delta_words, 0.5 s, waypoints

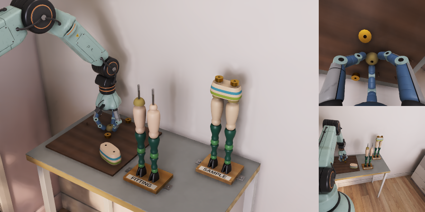R -195 857 1355, 0 100 0, -69 0 73, 32, tips 0 -24 146, 21 12 146, -21 12 146. Camera 1620, 0 50 87, 100 1 0

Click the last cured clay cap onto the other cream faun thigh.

R right 0 close 19t500509497i488493495m512493495
